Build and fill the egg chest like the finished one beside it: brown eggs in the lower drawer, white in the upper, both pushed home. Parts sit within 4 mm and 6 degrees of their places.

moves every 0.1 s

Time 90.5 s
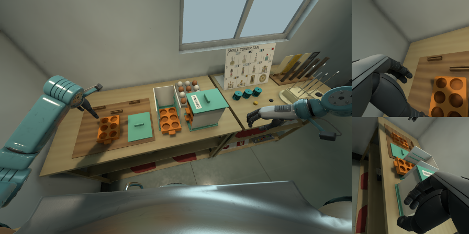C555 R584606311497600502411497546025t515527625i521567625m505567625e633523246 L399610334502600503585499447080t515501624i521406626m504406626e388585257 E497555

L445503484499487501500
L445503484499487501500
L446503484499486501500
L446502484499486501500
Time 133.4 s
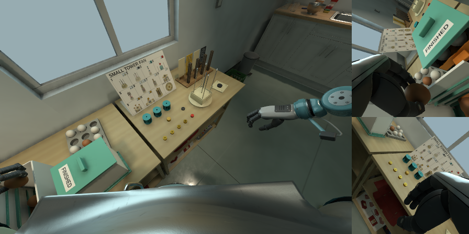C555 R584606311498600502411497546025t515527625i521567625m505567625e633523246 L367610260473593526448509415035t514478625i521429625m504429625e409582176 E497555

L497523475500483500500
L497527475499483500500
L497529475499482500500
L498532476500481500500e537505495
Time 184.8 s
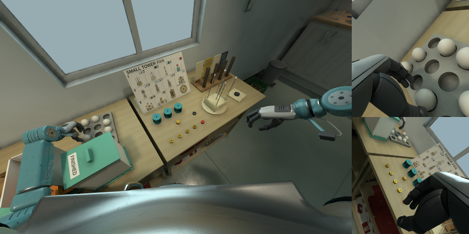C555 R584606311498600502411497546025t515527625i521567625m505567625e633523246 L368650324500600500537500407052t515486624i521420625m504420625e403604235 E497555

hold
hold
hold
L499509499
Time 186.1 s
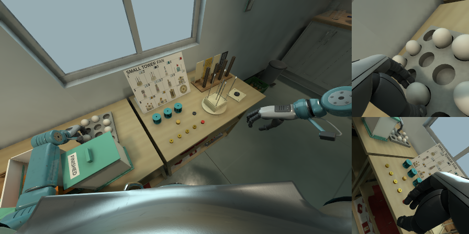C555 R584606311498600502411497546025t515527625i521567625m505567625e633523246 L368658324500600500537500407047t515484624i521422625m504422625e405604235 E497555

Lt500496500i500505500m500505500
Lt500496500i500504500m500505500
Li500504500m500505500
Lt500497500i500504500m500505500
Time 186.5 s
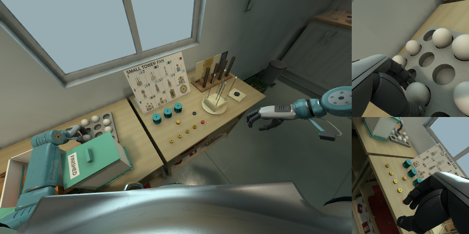C555 R584606311498600502411497546025t515527625i521567625m505567625e633523246 L368658324500600500537500407037t515480624i521427625m504429625e405604235 E497555

Lt500501500i500499500m500505500
Lm500505500
Lt500498500i500501500m500499500
Lt500493499i500505499m500500499
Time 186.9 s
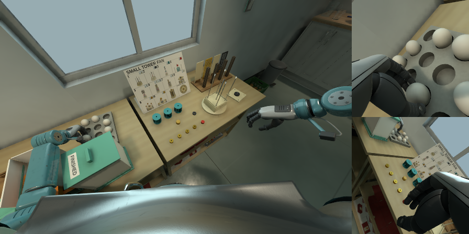C555 R584606311498600502411497546025t515527625i521567625m505567625e633523246 L368658324500600500537500407037t515481624i521427625m504432625e405604235 E497555

Lt500492499
L500499500t500495499
L500491500t501494499m500502500
L500482500t501493499i500504500
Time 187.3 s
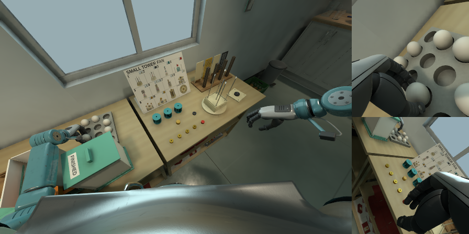C555 R584606311498600502411497546025t515527625i521567625m505567625e633523246 L368655324500600500537500407034t515479624i521428625m504431625e404604235 E497555

L500479500
L500481500t500492499i500506499m500503499
L500488500
Lt500492499i500507499
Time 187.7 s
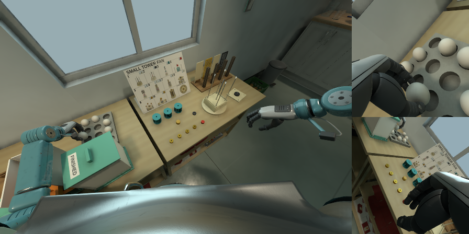C555 R584606311498600502411497546025t515527625i521567625m505567625e633523246 L368649324500600500537500407034t515479624i521429625m504432625e403604234 E497555

Lt501490498m500503499
Lt501489498i499507499m500504499
hold
L500493498i499508498
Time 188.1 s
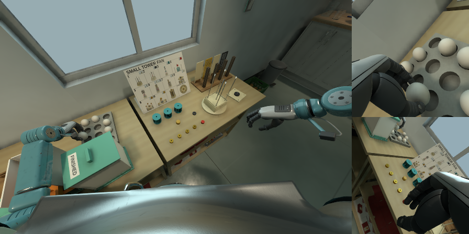C555 R584606311498600502411497546025t515527625i521567625m505567625e633523246 L368649324500600500537500407033t515478624i521429626m504432625e403604234 E497555

L500480494
L500467487500501500500
L501458479
L501454473e492495480
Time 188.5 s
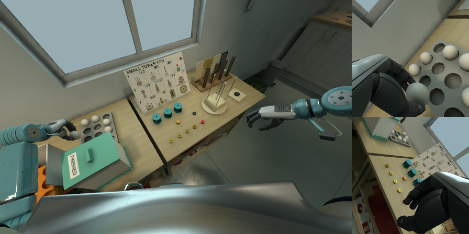C555 R584606311498600502411497546025t515527625i521567625m505567625e633523246 L368634317500600500537500407033t515478624i521429625m504432625e400602229 E497555

L502453470
L502454467
L501456465499501499500
L500462465
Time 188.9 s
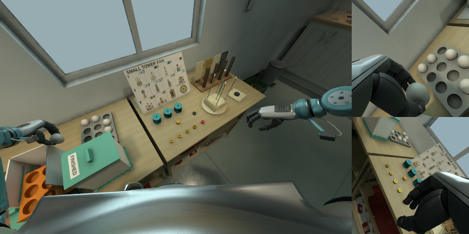C555 R584606311498600502411497546025t515527625i521567625m505567625e633523246 L369615303500600500536500407033t515478624i521429625m504432625e397599220 E497555

L497469467
L495479468500500500500
L493488469
L493497470
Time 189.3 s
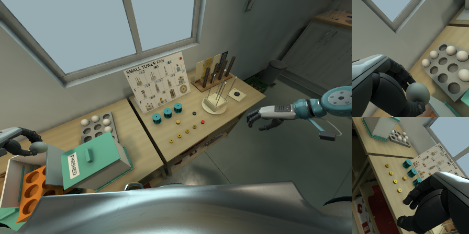C555 R584606311498600502411497546025t515527625i521567625m505567625e633523246 L366607289500600500536500407033t515478624i521429625m504432625e396597211 E497555

L493504472
L494513474
L496520475
L498525479499500500500
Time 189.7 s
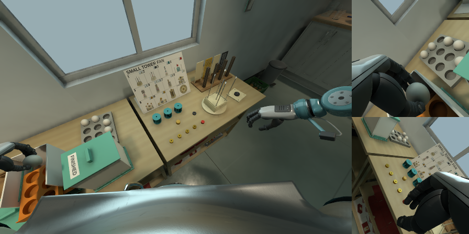C555 R584606311498600502411497546025t515527625i521567625m505567625e633523246 L364614278500600500536500407033t515478624i521429625m504432625e403598202 E497555

L499529485
L500529491
L500527496
L500519499
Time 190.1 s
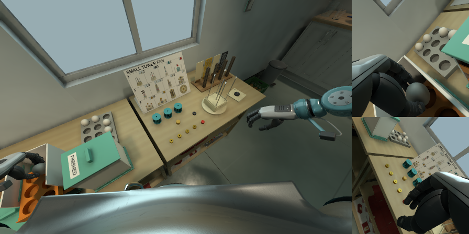C555 R584606311498600502411497546025t515527625i521567625m505567625e633523246 L364625275500600499536499407033t515478624i521429625m504432625e410600198 E497555

L501509500
hold
L500500500
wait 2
L500503501
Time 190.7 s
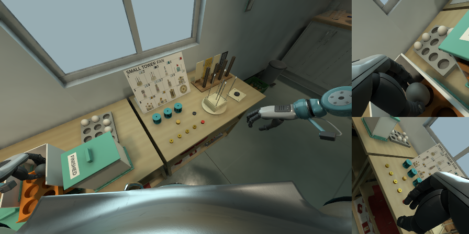C555 R584606311498600502411497546025t515527625i521567625m505567625e633523246 L364627275500600499536499407033t515478624i521429625m504432625e411600198 E497555

L500506501
L500506501
L500504500t500492499i500506499m500502500
Lt500497500i500502500m500501500
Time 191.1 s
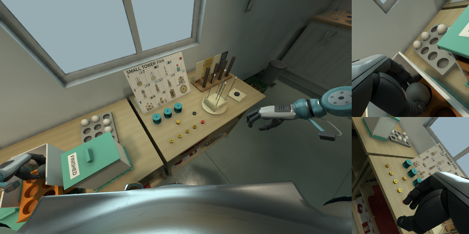C555 R584606311498600502411497546025t515527625i521567625m505567625e633523246 L364629275500600500536499407033t515479624i521429625m504432625e412601198 E497555

Lt500501500i500499500m500499500
Lt500501500i500499500
Lt500502500i500498500m500498500
Lt500502500i500498500m500497500
Lt500504500i500496500m500496500
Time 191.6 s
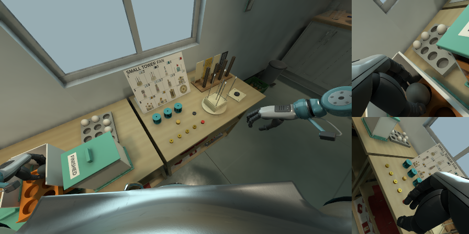C555 R584606311498600502411497546025t515527625i521567625m505567625e633523246 L364629275500600500536499407038t515481625i521427626m504430625e412601198 E497555

Lt500502500i500497500m500494500
hold
hold
hold
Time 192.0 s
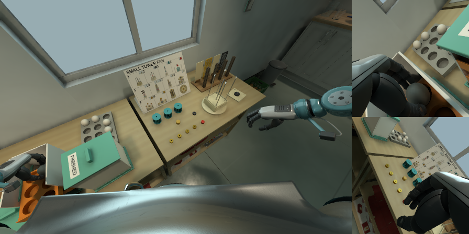C555 R584606311498600502411497546025t515527625i521567625m505567625e633523246 L364629275500600499536499407045t515483625i521424626m504424625e412601198 E497555

hold
L500488500e497500503
L499476500
L500472504500502500500
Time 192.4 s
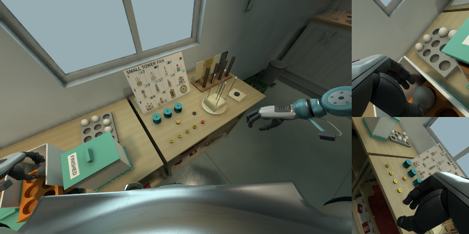C555 R584606311498600502411497546025t515527625i521567625m505567625e633523246 L364623275500600500536499407045t515483625i521424626m504424625e411601199 E497555

L501475508500504500500
L503481514500504500500
L505486521500504500500
L509492530500506500500
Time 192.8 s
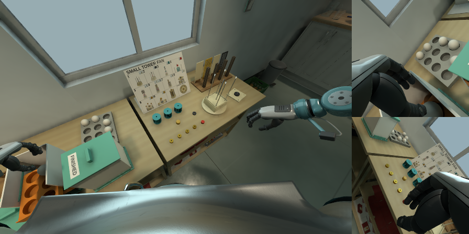C555 R584606311498600502411497546025t515527625i521567625m505567625e633523246 L366615283500600499529499404045t515483625i521424626m504424625e403599203 E497555

L511498537500507500500
L513505544500508500500
L515510549501508500500
L516515550501508500500
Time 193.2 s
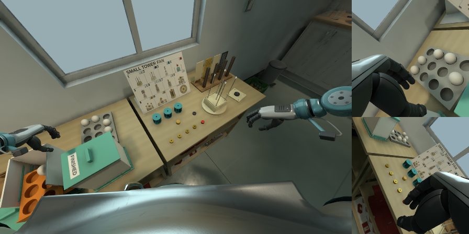C555 R584606311498600502411497546025t515527625i521567625m505567625e633523246 L371617299500600499520499402045t515483625i521424626m504424625e397598215 E497555

L516518549501508500500
L515520549501508500500e499503538
L515521549501509500500t500501500i500498500m501498500e502503539
L516522548501509500500t500503500i500496500m501496500e504502539
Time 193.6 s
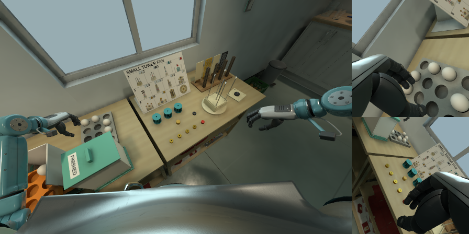C555 R584606311498600502411497546025t515527625i521567625m505567625e633523246 L377625320500600499507499400045t515483625i521423626m504423625e396599231 E497555

L516523547501508500500m500496500e506501539
L516525547501508500500e509499540
L516527546501508500500
L515530543501508500500
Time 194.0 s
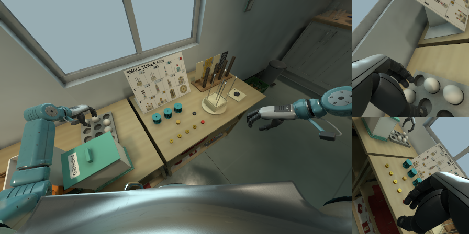C555 R584607311498600502411497546025t515527625i521567625m505567625e633523246 L385637342500600499494499400051t515486625i521420626m504419625e399598248 E497555

L514533538501507500500
L511531527501506500500
L507526515501505500500
L503516506
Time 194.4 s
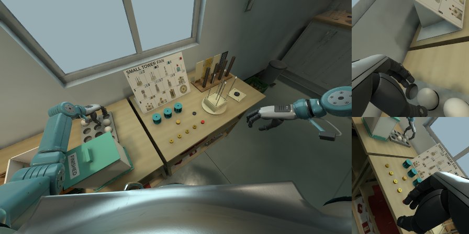C555 R584607311498600502411497546025t515527625i521567625m505567625e633523246 L388649351500600500486500401051t515486625i521420626m504419625e403596260 E497555

hold
hold
hold
L500509500
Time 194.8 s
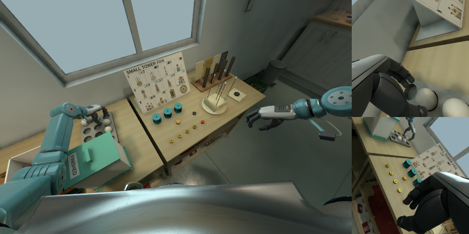C555 R584607311498600502411497546025t515527625i521567625m505567625e633523246 L389649352500600500486500401051t515486625i521420626m504419625e404596260 E497555

L500517500
L501520500
L500518500
L500512499
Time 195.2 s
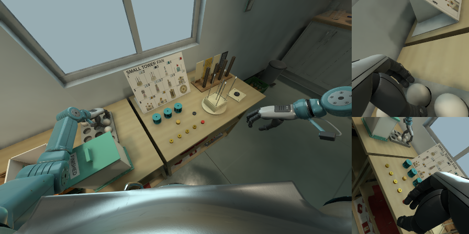C555 R584607311498600502411497546025t515527625i521567625m505567625e633523246 L389658352500600500486500401051t515486625i521420626m504419625e405597262 E497555

hold
hold
Lt500496500i500503500m500503500
Lt500494500i500505500m500505500
Lt500494500i500505500m500505500
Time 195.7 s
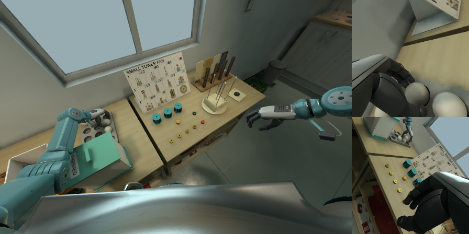C555 R584607311498600502411497546025t515527625i521567625m505567625e633523246 L389658352500600500486500401046t515483625i521422626m504422625e405597262 E497555

Lt500495500i500505500m500505500
Lt500496500i500506500m500505500
Lt500496500i500506500m500505500
Lt500501500i500501500m500505500
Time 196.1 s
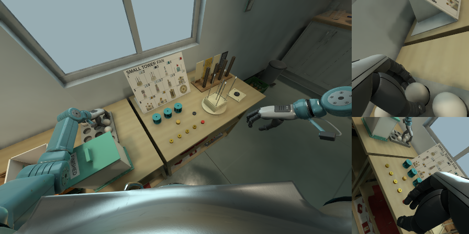C555 R584607311498600502411497546025t515527625i521567625m505567625e633523246 L389658352500600500486500401037t515479625i521427626m504428625e405597262 E497555

Lm500505500
Lt500496499i500503499m500500499
Lt501491498i500506499m500500499
Lt501489498i500507499m500501499
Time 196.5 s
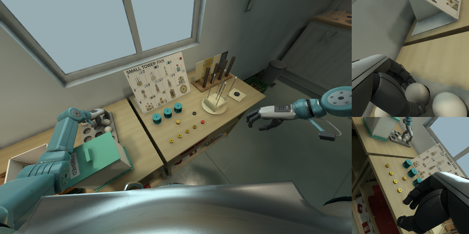C555 R584607311498600502411497546025t515527625i521567625m505567625e633523246 L389658352500600500486500401036t515479624i521428625m504430625e405597262 E497555

hold
L500498501
L500491501
L500483500
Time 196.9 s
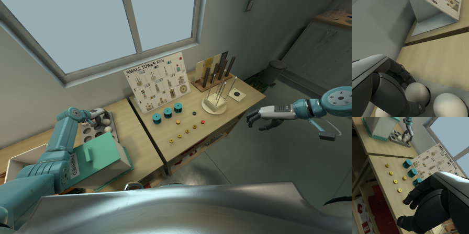C555 R584607311498600502411497546025t515527625i521567625m505567625e633523246 L389657352500600500486500401035t515479624i521428626m504430625e405597262 E497555

L500480499m500503500
L500481500t500491499i500507499
L499488501t500489498i499508498
L500495500t501488498i499509498m501503499
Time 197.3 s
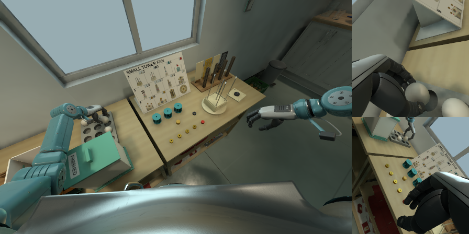C555 R584607311498600502411497546025t515527625i521567625m505567625e633523246 L389650352500600500486500401034t515479624i521428626m504430626e403596260 E497555

L500499500
hold
hold
L498488496
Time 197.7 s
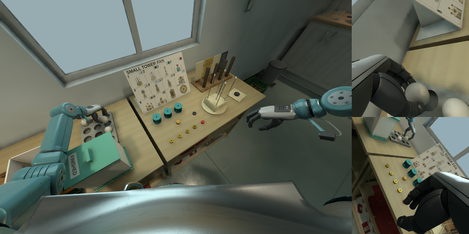C555 R584607311498600502411497546025t515527625i521567625m505567625e633523246 L389649352500600500486500401034t515479624i521429626m504430625e403596260 E497555

L495475490500499500500
L490467480500498500500
L486465471500498500500
L484466465500498500500e485501469
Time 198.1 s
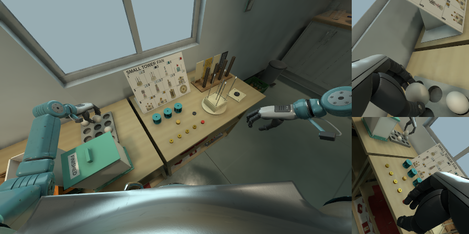C555 R584607311498600502411497546025t515527625i521567625m505567625e633523246 L385637344500600500488500401034t515479624i521429626m504430625e398597252 E497555

L483468462500498500500
L483470460499497500500
L482471458499497499500
L482472457499497499500
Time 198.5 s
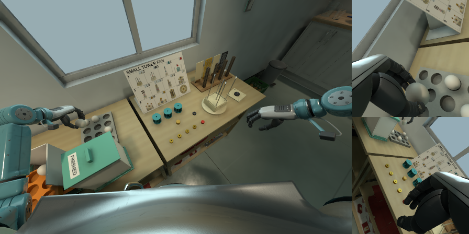C555 R584606311497600502411497546025t515527625i521567625m505567625e633523246 L377624327500600500492500400034t515479624i521429626m504430625e392596237 E497555

L482473457500497500500
L482475457500497500500
L482476456499497500500e497496471
L481479455499497499500
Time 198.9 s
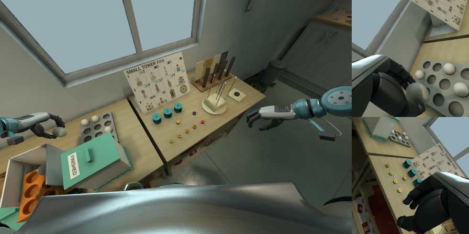C555 R584606311497600502411497546025t515527625i521567625m505567625e633523246 L370613309499600500496500400034t515479624i521429626m504430625e389594224 E497555

L481483455499496499500
L482490456500496500500
L482497457500497500500
L481505456499497500500
